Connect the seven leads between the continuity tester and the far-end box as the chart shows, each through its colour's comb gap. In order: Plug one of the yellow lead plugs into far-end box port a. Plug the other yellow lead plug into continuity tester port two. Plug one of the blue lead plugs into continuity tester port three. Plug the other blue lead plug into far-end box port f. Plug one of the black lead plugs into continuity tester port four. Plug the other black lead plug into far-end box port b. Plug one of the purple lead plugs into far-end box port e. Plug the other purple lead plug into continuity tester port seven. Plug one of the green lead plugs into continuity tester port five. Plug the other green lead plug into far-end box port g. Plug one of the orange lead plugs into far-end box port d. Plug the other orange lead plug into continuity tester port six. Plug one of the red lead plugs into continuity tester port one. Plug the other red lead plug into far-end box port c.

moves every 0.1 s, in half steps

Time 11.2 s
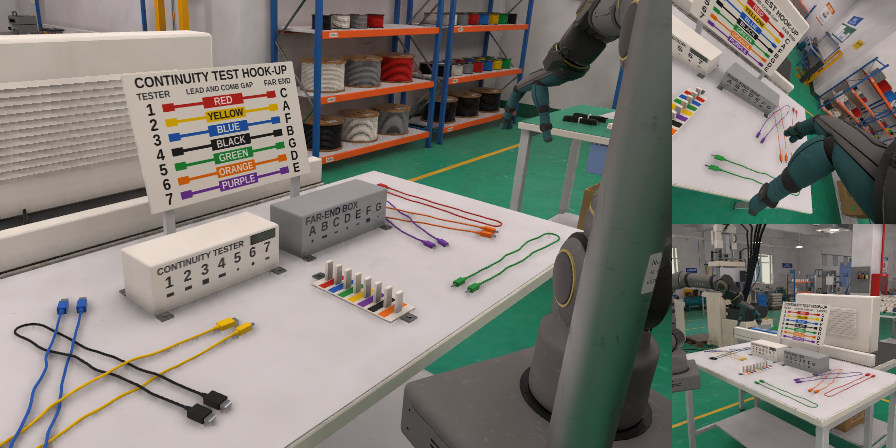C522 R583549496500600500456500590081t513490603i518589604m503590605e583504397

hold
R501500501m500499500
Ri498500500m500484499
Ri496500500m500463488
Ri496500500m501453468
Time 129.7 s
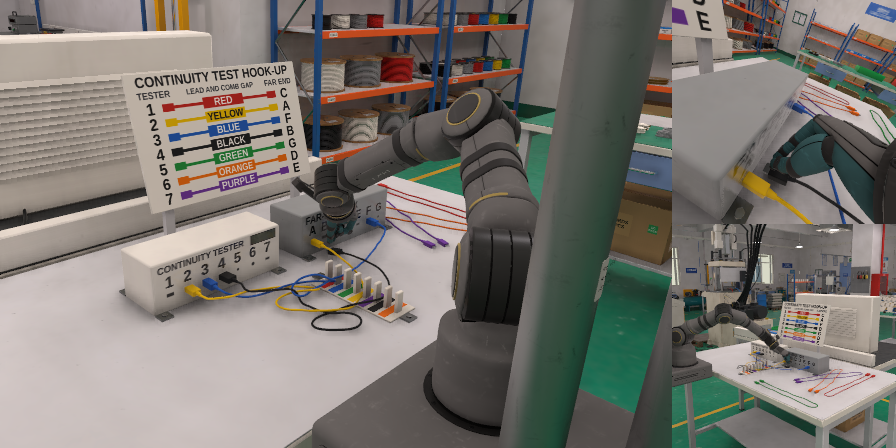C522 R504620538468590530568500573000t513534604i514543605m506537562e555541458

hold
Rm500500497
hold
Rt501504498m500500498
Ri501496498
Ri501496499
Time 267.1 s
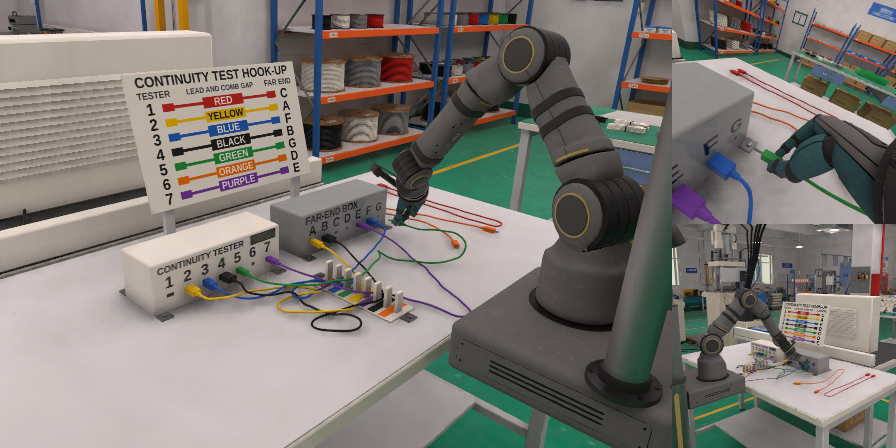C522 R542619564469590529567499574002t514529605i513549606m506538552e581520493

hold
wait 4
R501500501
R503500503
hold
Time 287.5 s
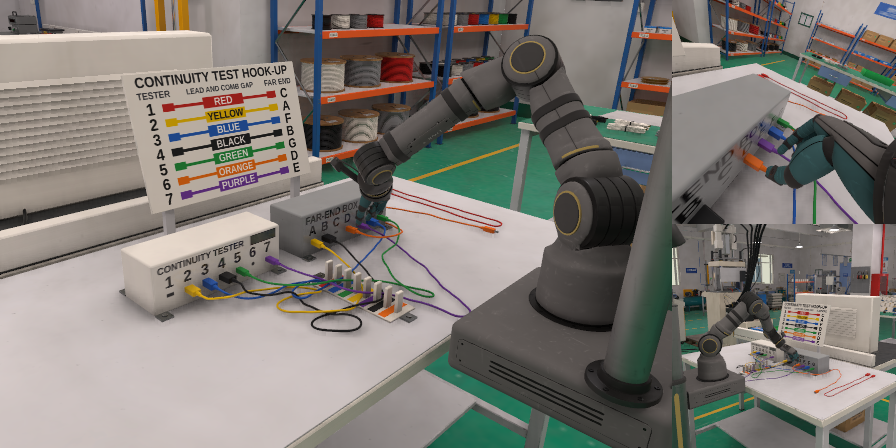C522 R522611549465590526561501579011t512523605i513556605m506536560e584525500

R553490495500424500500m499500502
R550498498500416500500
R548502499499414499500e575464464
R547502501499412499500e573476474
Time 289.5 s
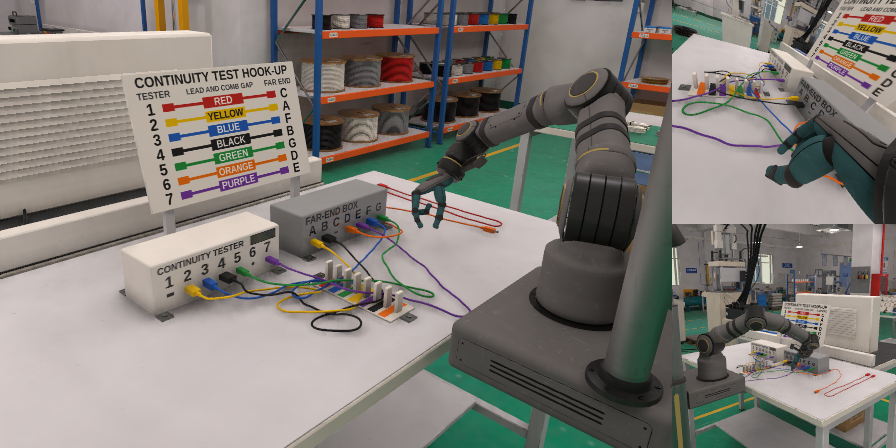C522 R556612546505590457401500488011t513523605i513556605m505536562e617539511

R537500496500412500500
R537502496500412500500
R536502494499412499500
R536502494499416499500
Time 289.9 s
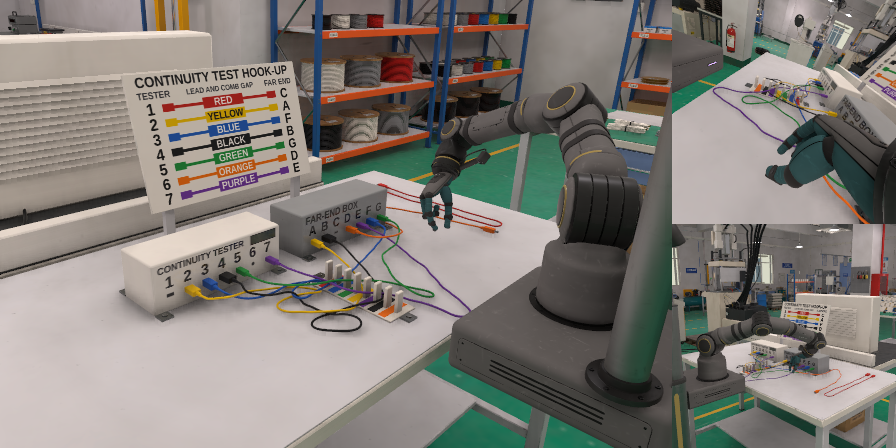C522 R563613546524590465417500444011t513523605i513556605m505536562e610546516

R530500494499428499500
R523500495499442499500
R514498498500464500500
hold
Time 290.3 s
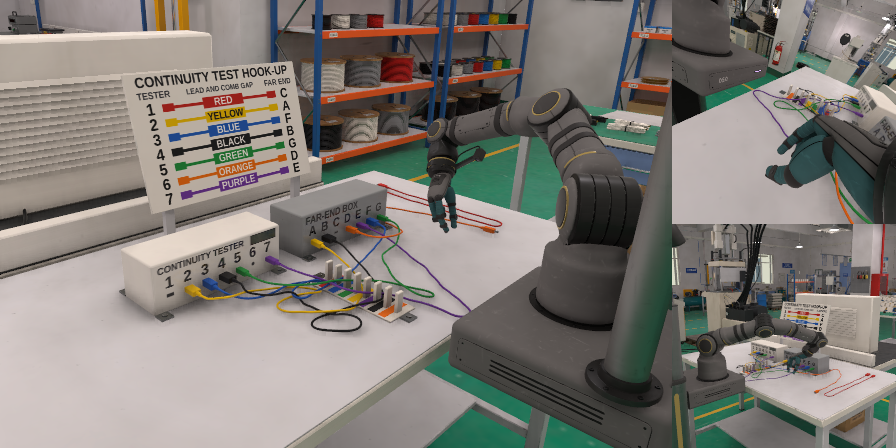C522 R567613546534590473438500422011t513523605i513556605m505536562e604549517

R501498499500492500500
hold
hold
hold
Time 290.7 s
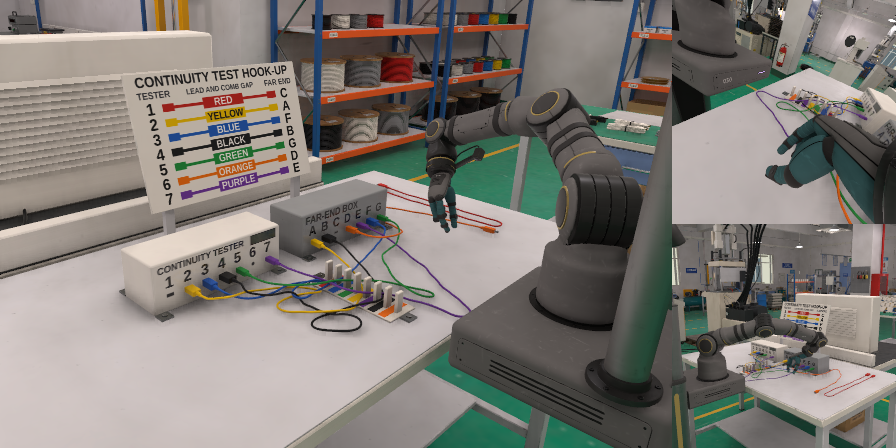C522 R567613546534590474439500421011t513523605i513556605m505536562e604549517

R500500500 B500496500
B501486500
B503470500
B504455499
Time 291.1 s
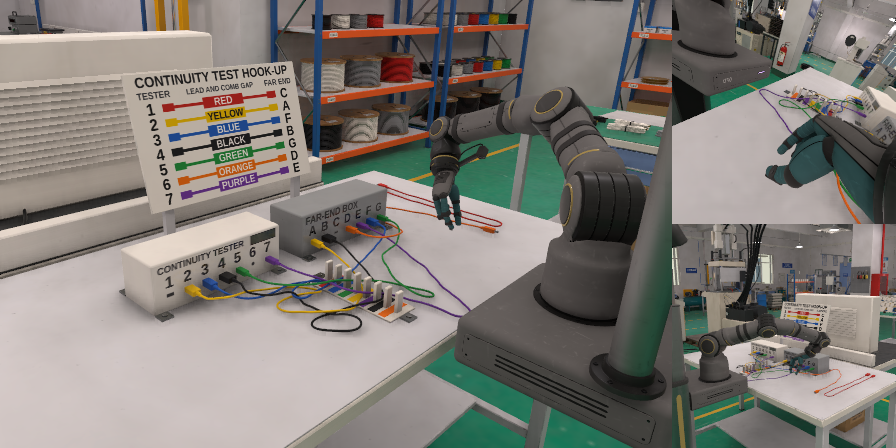C522 R571613551534590474439500421011t513523605i513556605m505536562e607549522

B505444499
B505439499
B505439499
B504443499
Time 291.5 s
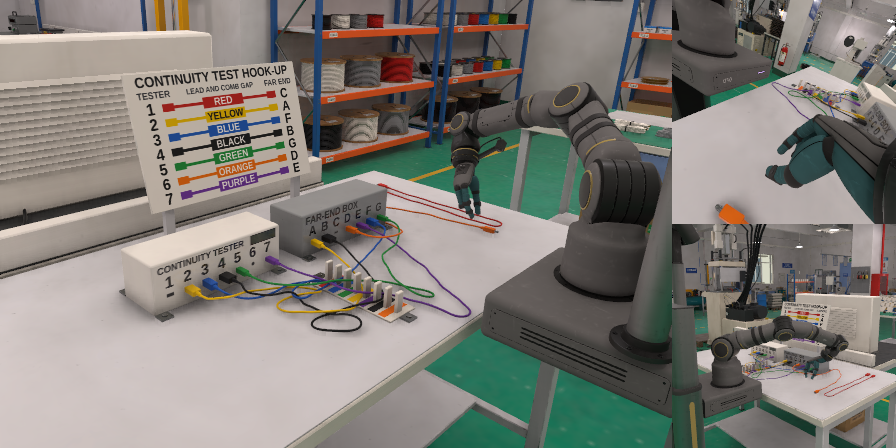C522 R587613571534590473439500421011t513523605i513556605m505536562e621549540

B504452499
B503465499
B502481499
hold
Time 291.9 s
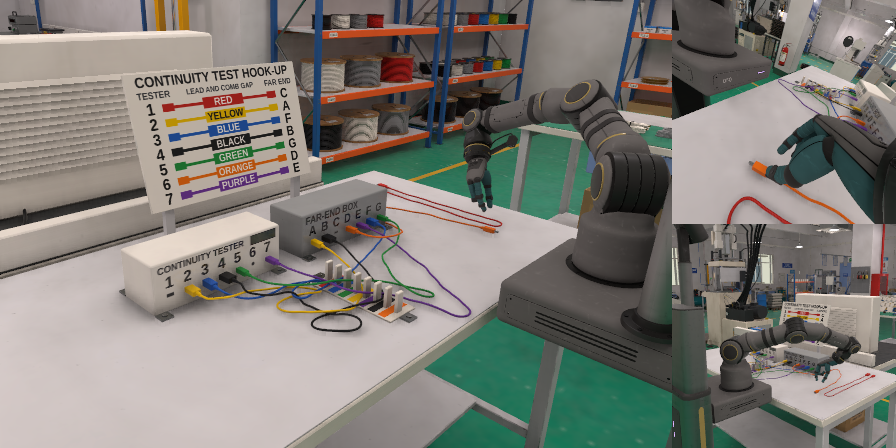C522 R595613581534590473439500421011t513523605i513556605m505536562e631549552

R497498497
hold
hold
hold
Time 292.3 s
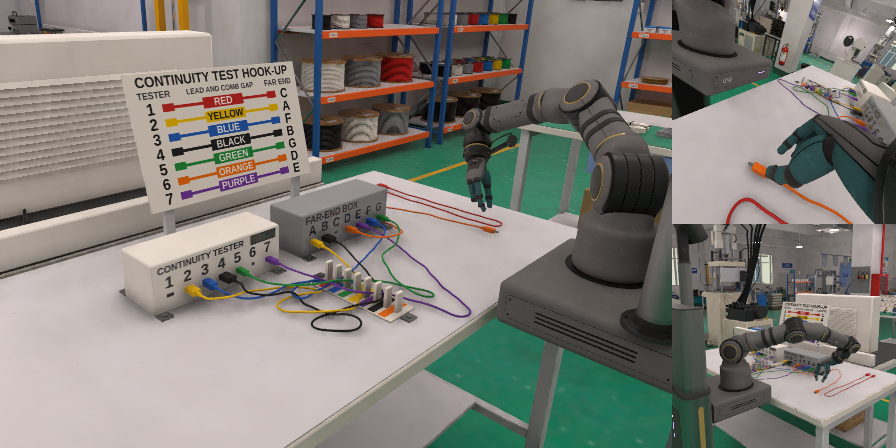C522 R594613580534590473439500421011t513523605i513556605m505536562e631549552

hold
R502514496
R506530492
R508552488
R509562486
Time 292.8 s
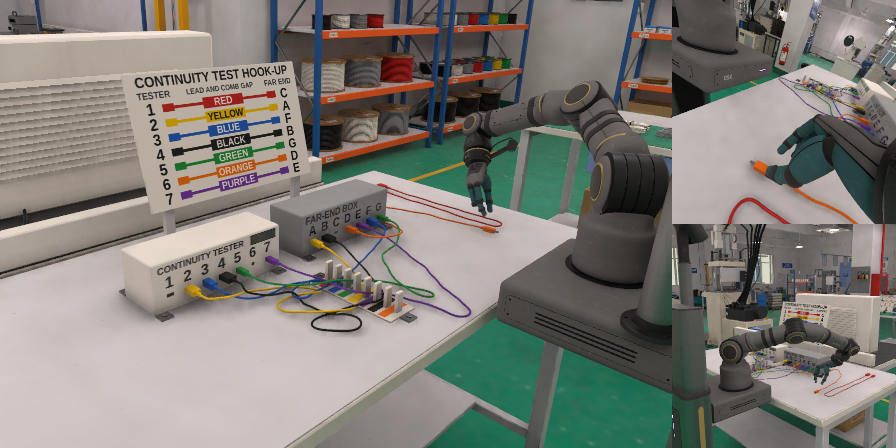C522 R595617579534590473439500421011t513523605i513556605m505536562e631550552

R508560490
R505550493
R503530497
hold
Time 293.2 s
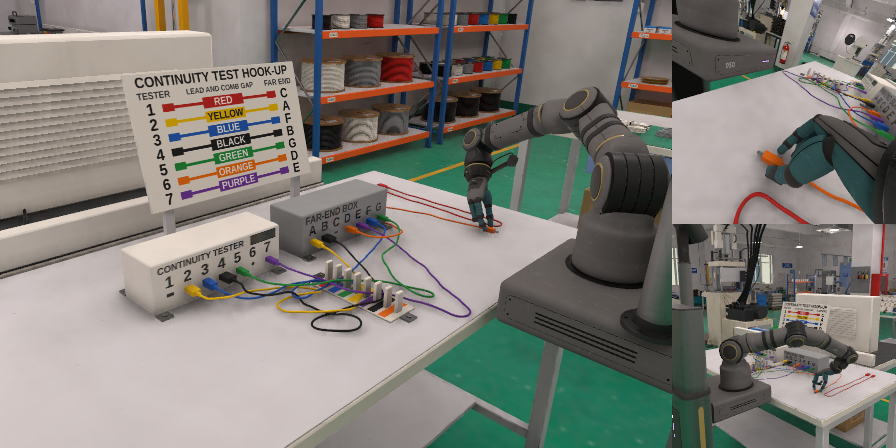C522 R596625578534590473439500421011t513523605i513556605m505536562e632553553

hold
hold
Rt500505500i500496500
hold
Rt500506500i500495500
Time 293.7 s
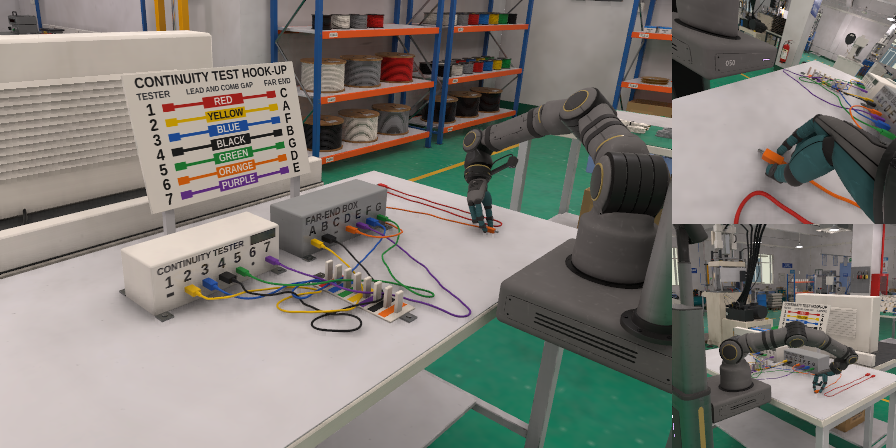C522 R596625578534590474439500421007t513525605i513554605m505536562e632553553

Rt499506499i500495500
Rt499506499i500495500
Rt499506500
Rt500508497i501493497
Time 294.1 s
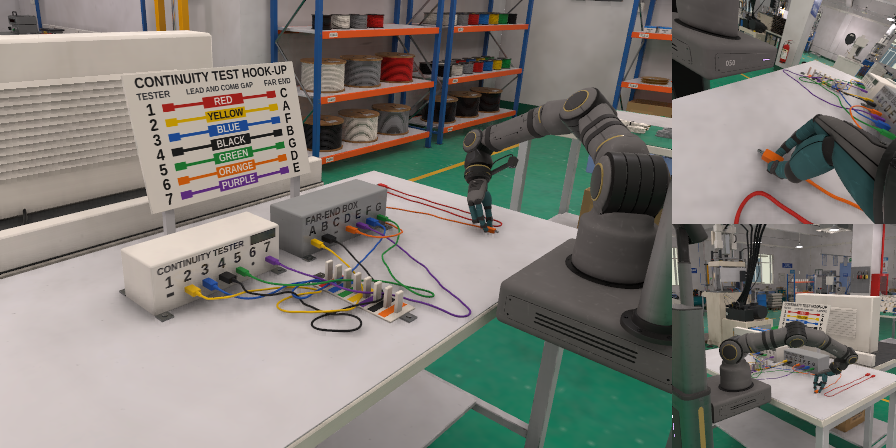C522 R596625578534590474439500421002t514529605i513550606m505536562e632553553

Rt501516494i503485494m500500498
Rt501522490i504479490m500500497
hold
Rt501521491i503479490m500500497
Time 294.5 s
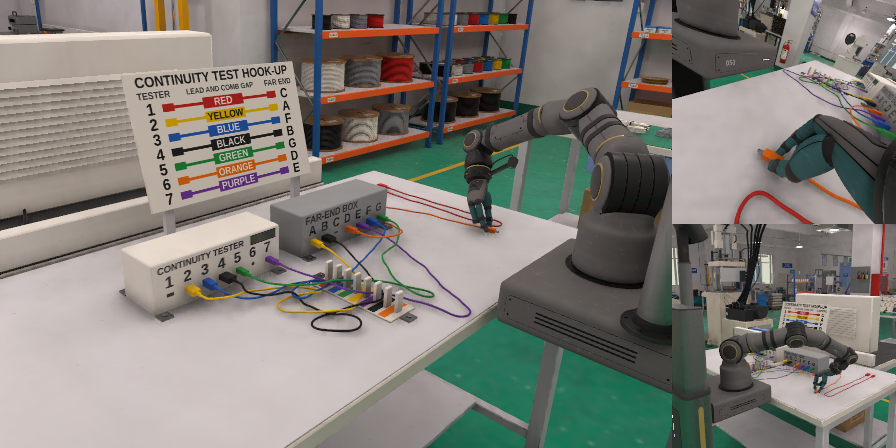C522 R596626578534590473439500421000t514531604i514549605m505536559e632553553

hold
Rm500500497
hold
hold
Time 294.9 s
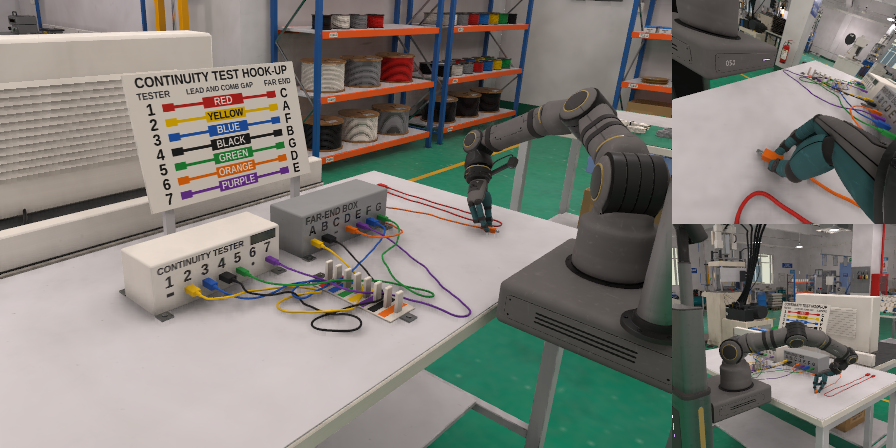C522 R596626578534590473439500421000t514531604i515549605m505537556e632553553

R501482499t502521491m500500498
R504462496500502500500
R507440496500516500500t502518493i501481492m500500498
R512430495500532500500t502511496i500488495m500501498
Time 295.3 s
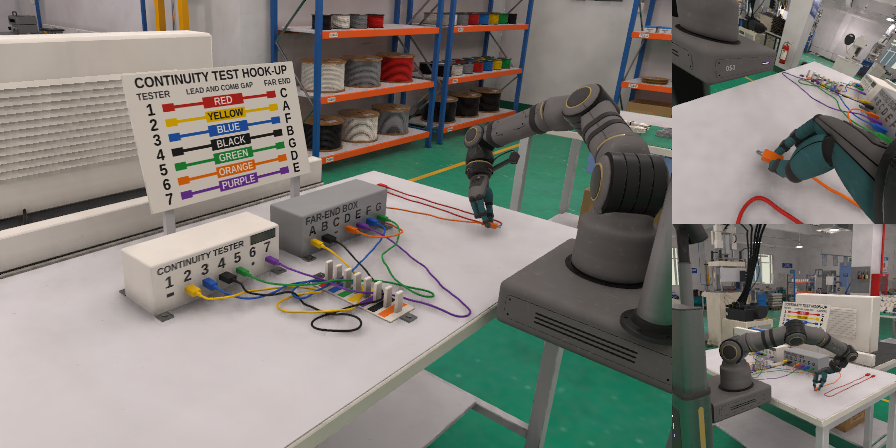C522 R596621577534590473438500422000t513531604i517549605m505537554e633550552

R511440498501554501500t503509497i498490496
R511458500503570503500t505509497i496490496
R510476505503580503500i499490496
R510486505503584503500t503512496i501488496
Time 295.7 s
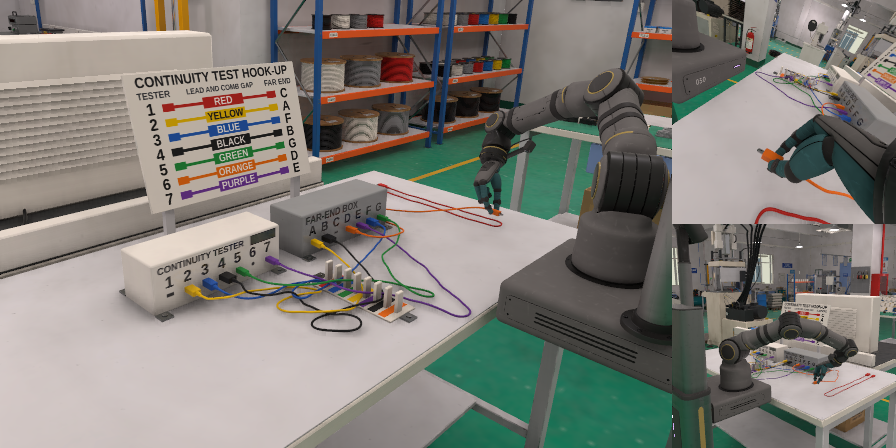C522 R598614577523591465416500446001t515530604i513549605m505537553e642541547

R510488505504586502500t501510497i501490497
R510490505504588502500t501512496i502488496e562450443
R510490505506588500500t501514495i502486495
R510492505504588502500t501517494i503484494
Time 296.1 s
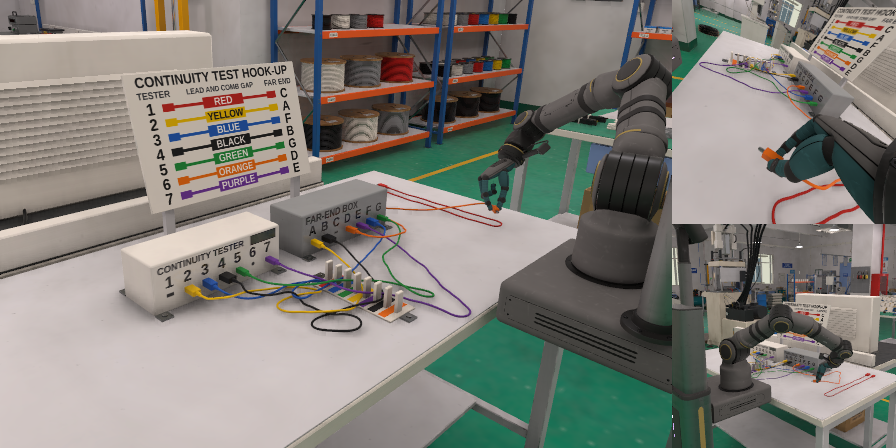C522 R598612577507592461401500484001t515530604i513550605m505537553e651534539

R510492502506586500500t501519492i503482492
R510492502506586500500t502520492i504480491
R510492502504586499500t501513495i503485494
R510492502504584499500t501516494i503484493
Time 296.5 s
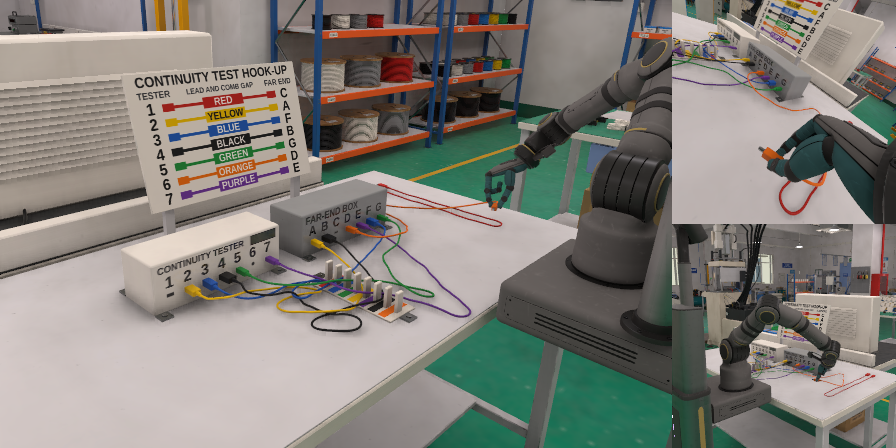C522 R599611578487593466407500536000t515531604i513549605m505537553e656525528

R507494502503574497500t501518493i503482492
R506496500503558497500t501520492i503480491
R503498500501538499500t501521491i503479490
Rt500515494i502485494
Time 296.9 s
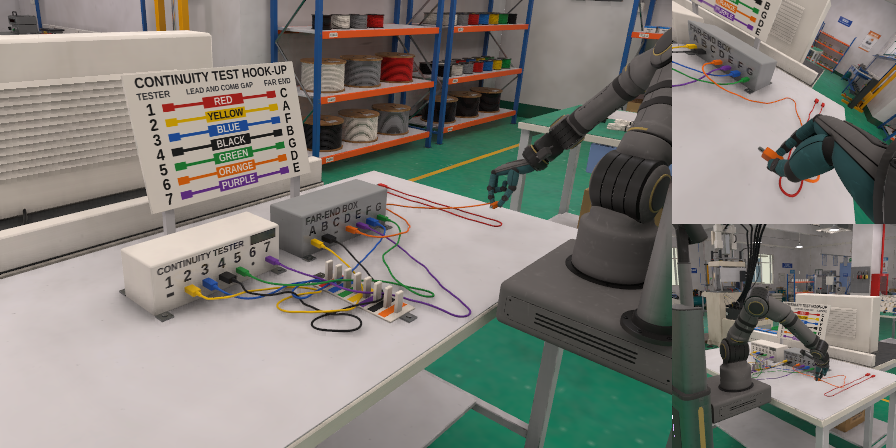C522 R600610578477594474425500566000t515531604i514549605m505537553e655518519

Rt500509497i501490497
hold
hold
Ri502489496
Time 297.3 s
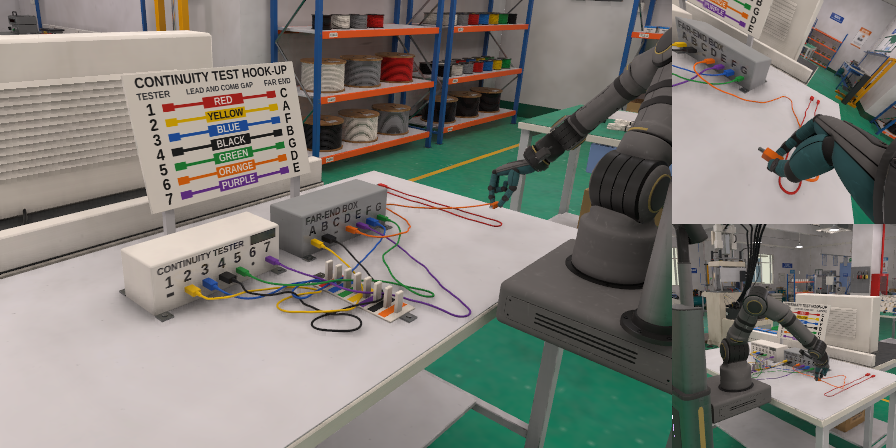C522 R600610578476594474427500568001t515530604i513550606m505537553e655518518

B500502500
B499507500
B497515500
B495525500
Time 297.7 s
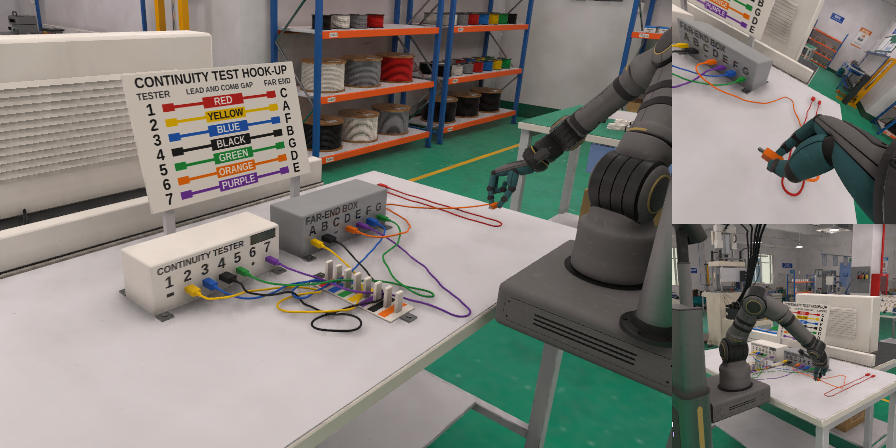C522 R599610577476594474427500568001t515530604i513549605m505537553e654518516

B494534501
B493542501
B491548501
B490555501
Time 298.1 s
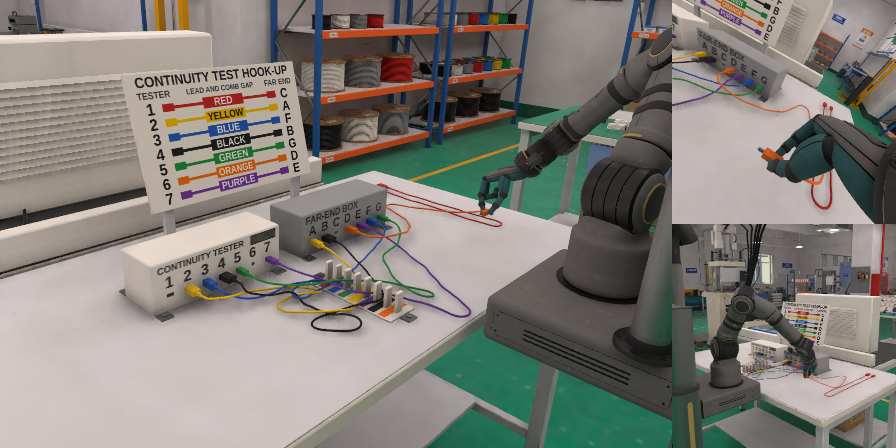C522 R590610563476594474427500568001t515530604i513549605m505537553e645518503

R499498499 B489561501
B488567501
B487571501
B486574501
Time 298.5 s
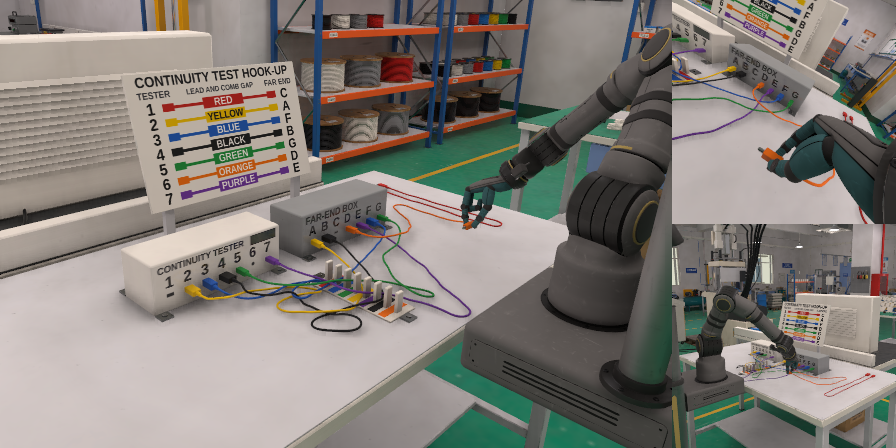C522 R578610544476594474427500568001t515530604i513549605m505537553e631518481

B486575501
B486576501
B487576501
B487575501
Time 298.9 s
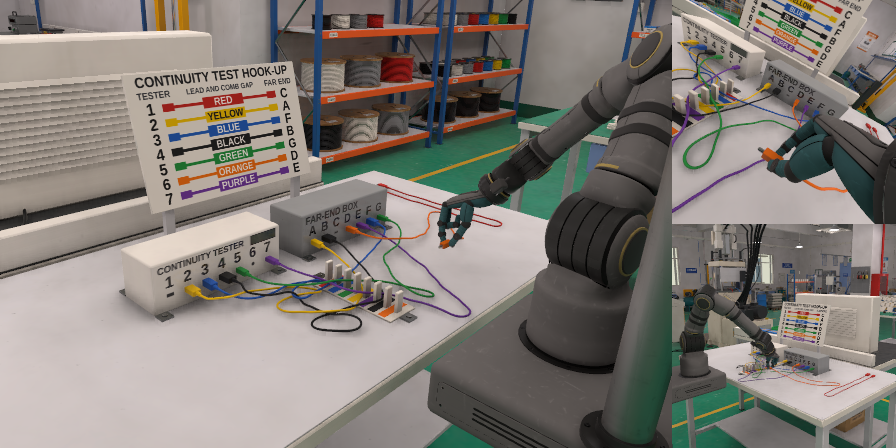C522 R559610515476594474426500568001t515530604i513549605m505537553e614518455

B487573501
B487570501
B488565501
Rt499509497 B489560501
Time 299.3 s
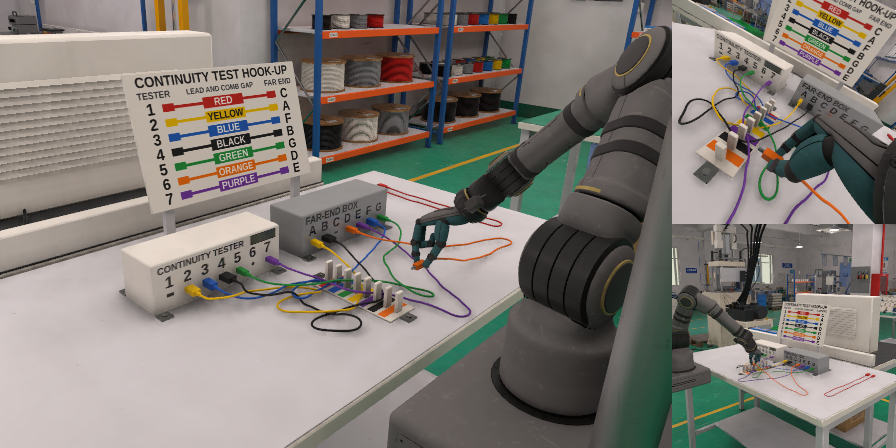C522 R545610493476594474426500568001t515530604i513549605m505537553e599518431

B490554501
B491547501
B493539501
B495531500
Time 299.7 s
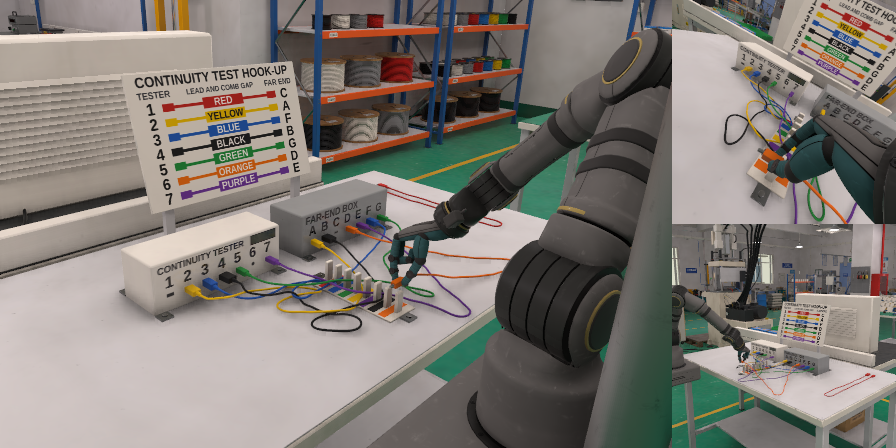C522 R533610474477594474426500567001t514530604i513549605m505537553e588518415

B496523500
B497514500
hold
hold
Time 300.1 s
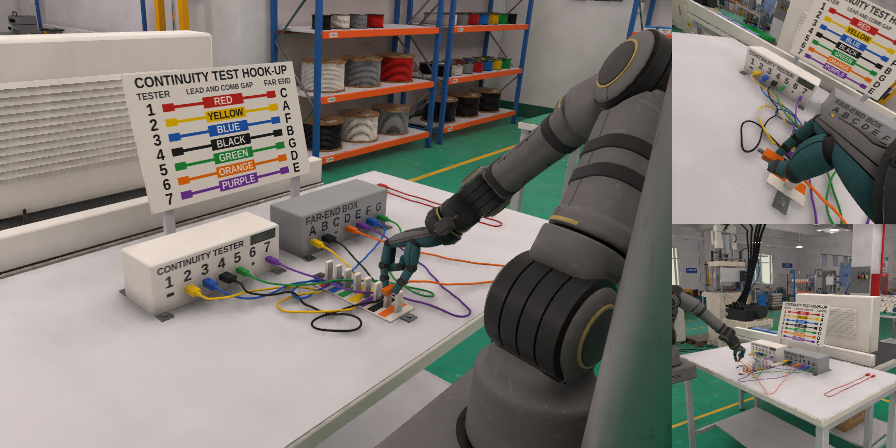C522 R529610468477594474426500567001t514530604i513549605m505537553e585518409

hold
hold
hold
R487502512501500499500
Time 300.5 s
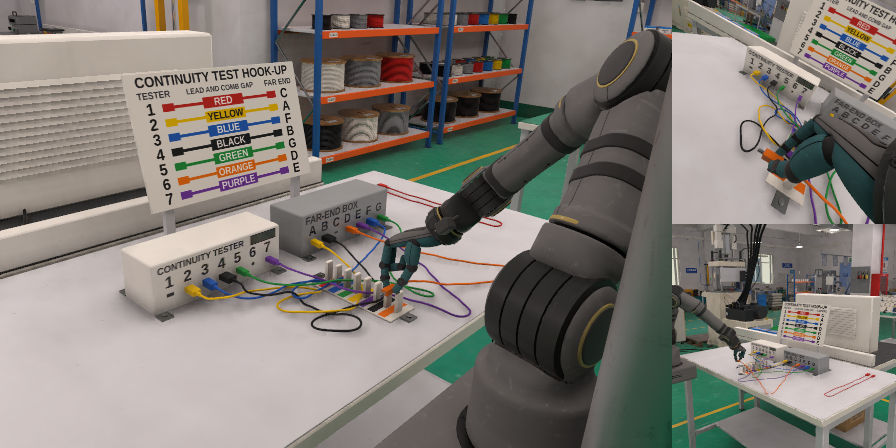C522 R529610469477594474426500567001t514530604i513549605m505537553e585518409

R476506522503502497500
R471524524
R472542520503502497500
R476554506501506499500
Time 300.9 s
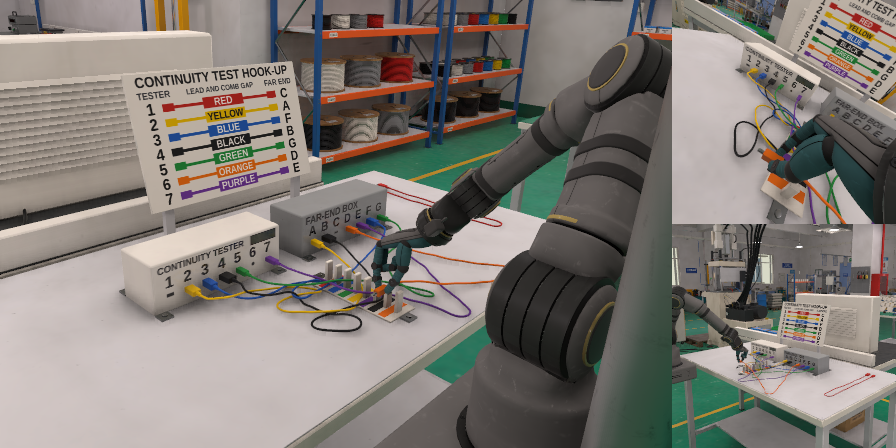C522 R526613472477594475427500568001t514530604i513549605m505537553e584520413

R476554492501514499500
R466538477501532499500t501512496i502488495
R456518473501550499500t501510497i501490496
R445502485501564499500t501511496i502489496
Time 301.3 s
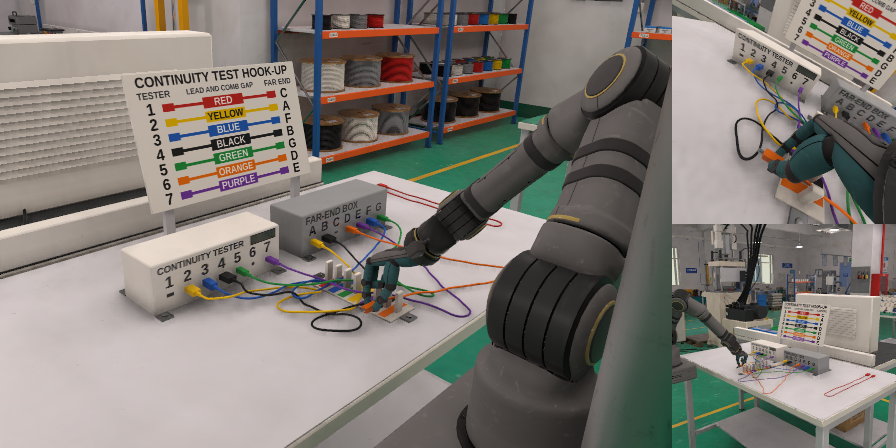C522 R521619470475594479436500577001t514530604i513549605m505537553e585522416

R440494506500574500500
R435492527500578500500t501513495i502487495
R432492538500582500500t501515495i502484494
R432490544501582499500t502517494i503482493e415496532
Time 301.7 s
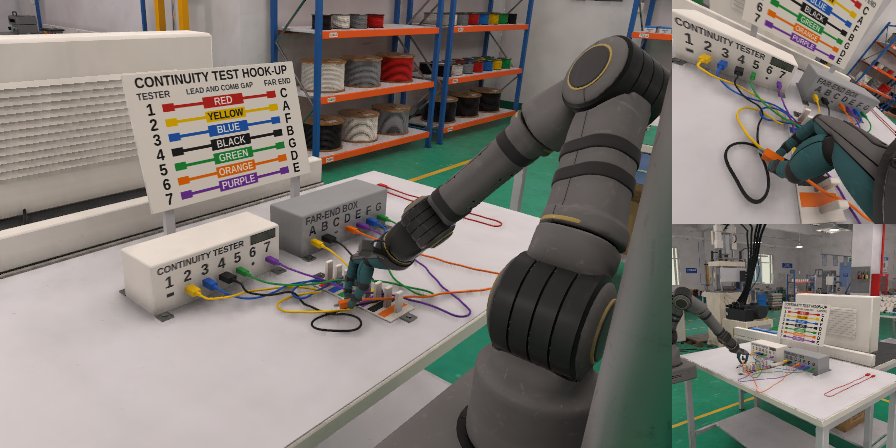C522 R512619471469594489466500594001t514530604i513549605m505537553e578520417

R431490547501582499500t502519493i504481492e415506537
R431490547501582499500t502522491i504479490e419518545
R429490546500582500500e417532552
R427490545500582500500e414542554
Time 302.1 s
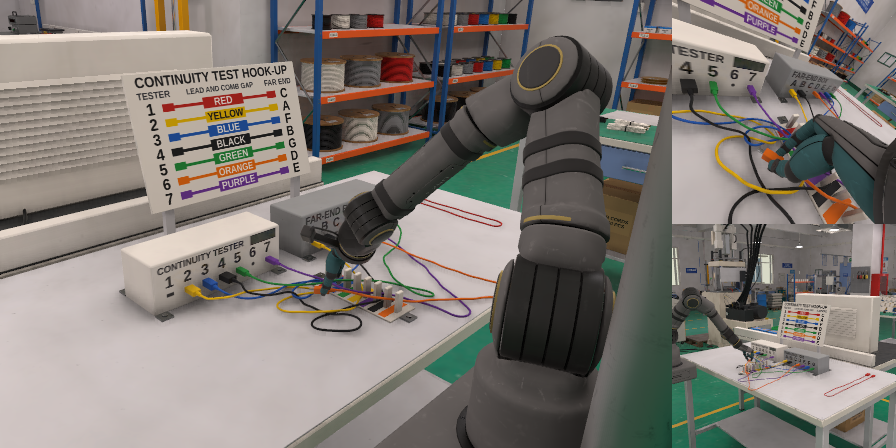C522 R500617480468595505515500599000t514530604i513549605m505537553e565521424

R427490545500582500500e408554554
R424492548501580499500
R423496549501576499500
R423506552501562499500
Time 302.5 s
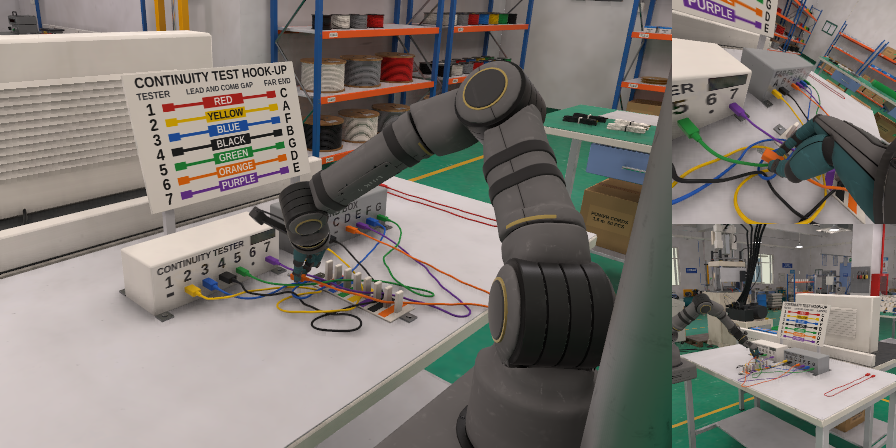C522 R491616487472595516551500586000t514530604i514549605m505537553e551530432

R427514553500544500500
R440520547500524500500
R456518538
R475512523
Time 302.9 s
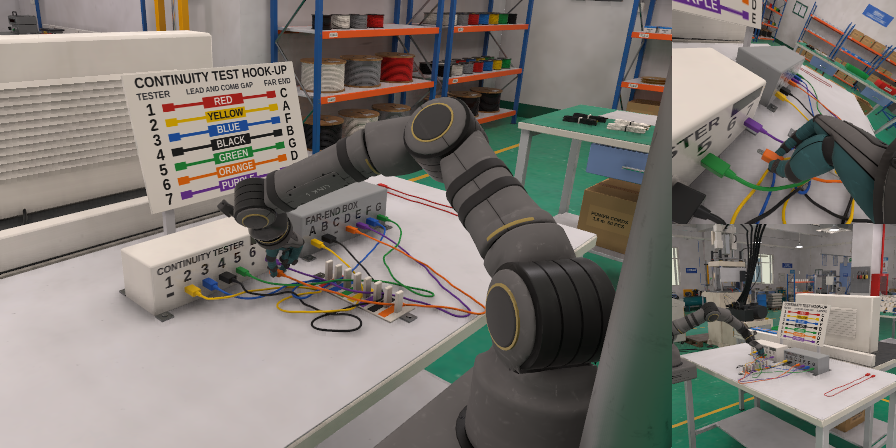C522 R479618496477595522571500571000t513530604i514549605m505537553e538542436

hold
Rt503518493i503482492
Rt503512496i502488495
Rt503509497i502490497
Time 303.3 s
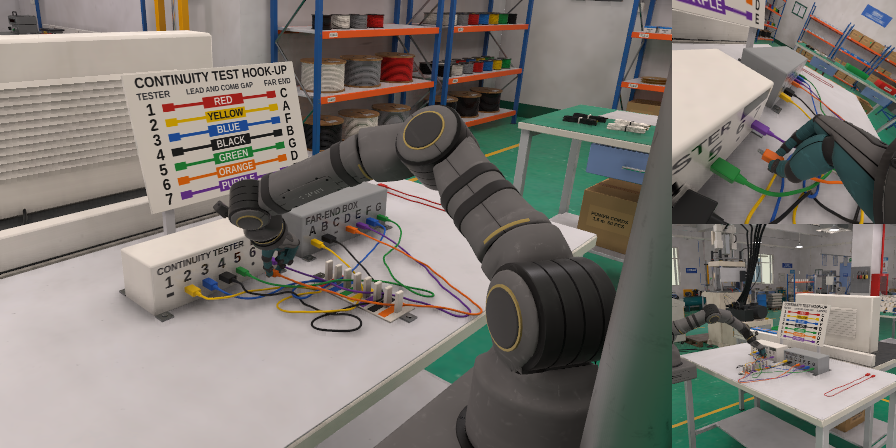C522 R478619497477595523571500571001t514530604i513549605m505537553e536544436

hold
Rt501510497
Ri501489496
hold
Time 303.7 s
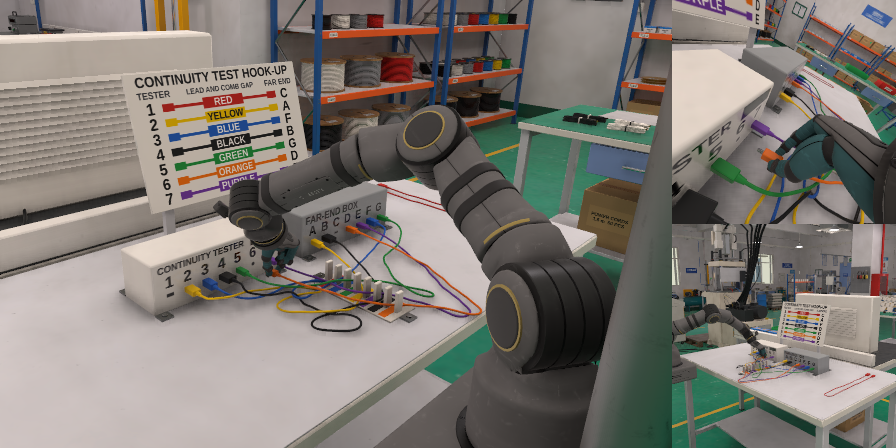C522 R478619497477595523571500571001t514530605i514549606m505537553e537543436

hold
hold
hold
hold
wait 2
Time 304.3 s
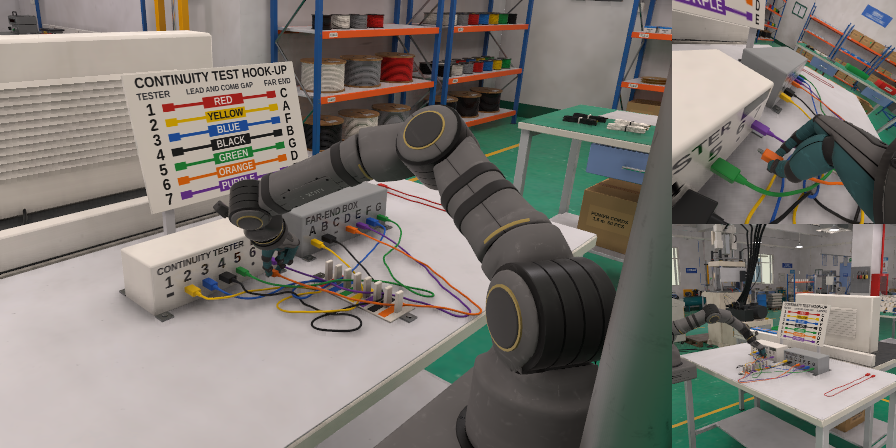C522 R478619497477595523571500571001t514529605i513549605m505537553e537543436

hold
R494500505503498503500
R488500511507496505500
R481500515510492508500
R479500516511492509500
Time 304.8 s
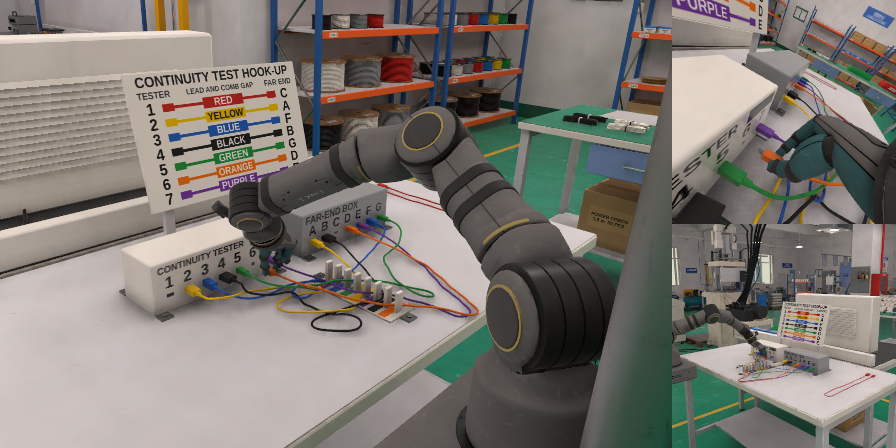C522 R476619499474593525569499572001t514529605i513549605m505537553e536544436

R481500515510492508500
R485500514508494506500
R490500509
R494500505503498503500
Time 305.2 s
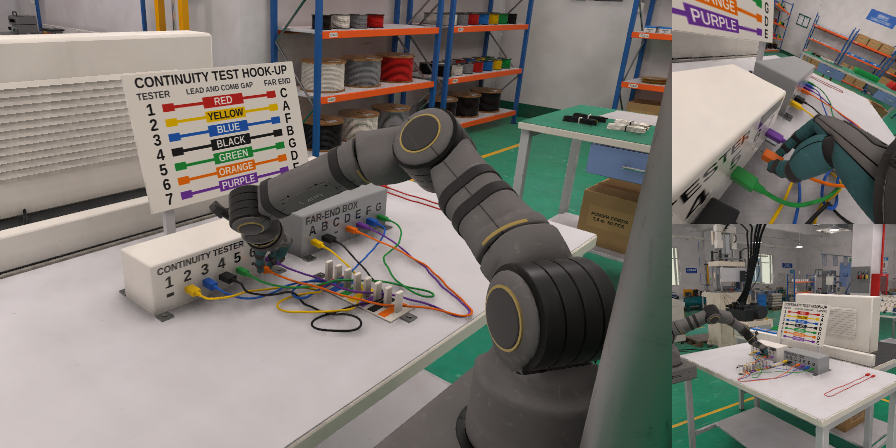C522 R473619501471591528567499574001t514529605i513549605m505537553e536544436

hold
hold
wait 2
R499500501501500501500
R496500504
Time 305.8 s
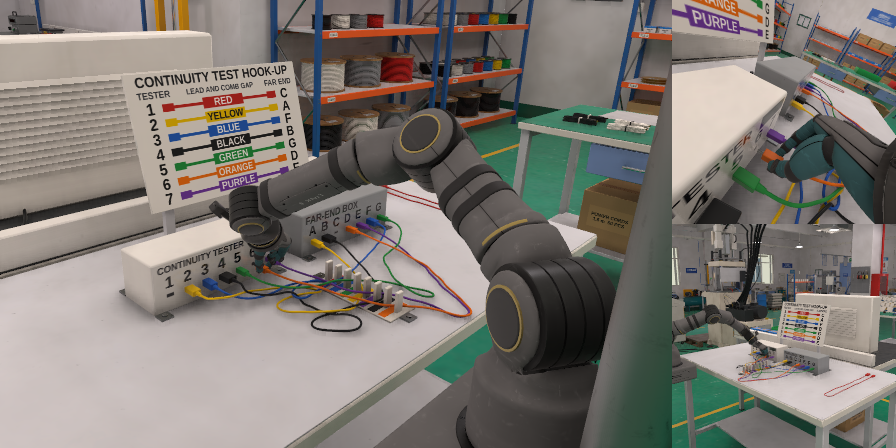C522 R473619501470591528566499575001t514529605i513549605m505537553e536545436

R494500508
R492500510500500503500
hold
R496498504
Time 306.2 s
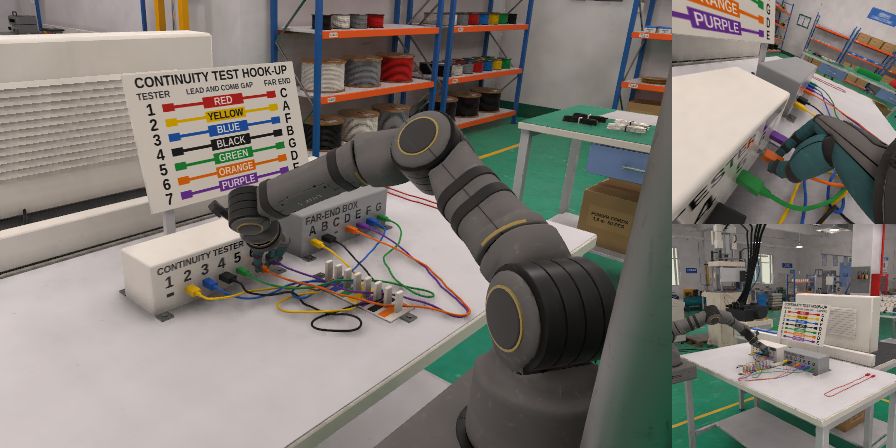C522 R472619502469591529566499575001t513529605i513549605m505537553e535545436

R497498503501500501500t503512496i502488495
Rt504515495i503486494
Rt504517494i503484493
Rt504519492i503482492
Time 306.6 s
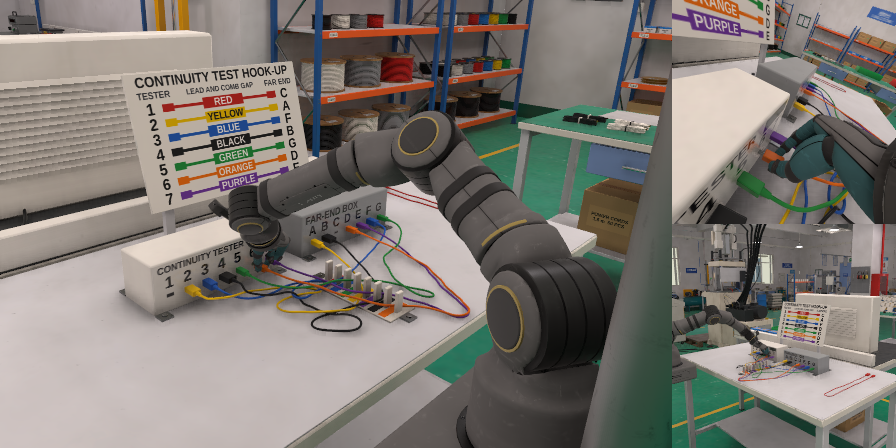C522 R472619502468590529567499575001t513530605i514549605m505537553e535545436

Rt504521492i503480491
Rt504521491i503479490
R496500501499502501500t505525489i503475487
R493500501499506501500t506526487i505474486
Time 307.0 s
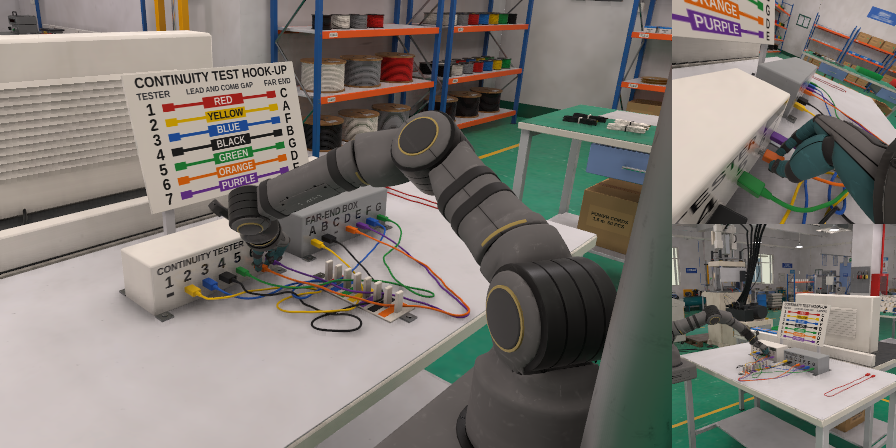C522 R472619502468590529567499575000t513530604i513549605m505537553e535545436

R489500502496510501500
R486498502496510501500
R484498504496510501500
R483500505496508501500
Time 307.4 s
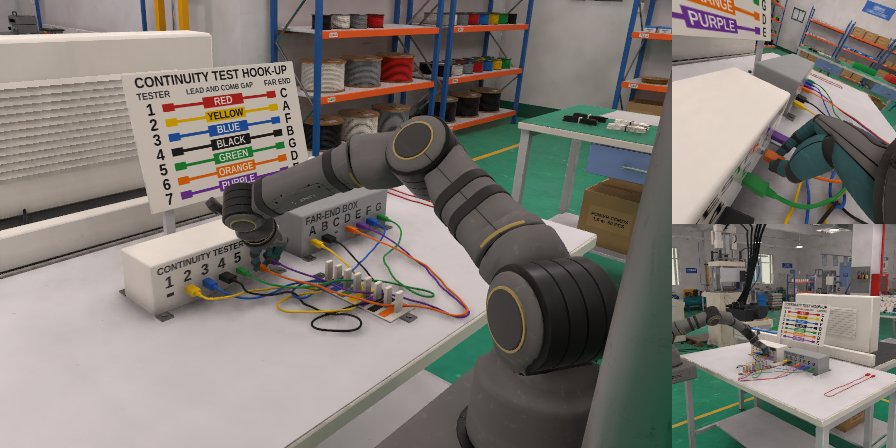C522 R471619502469591529570501571000t513531604i513549605m505537553e533547436

R481500506
R480500508
R481502509501500501500
R480502510
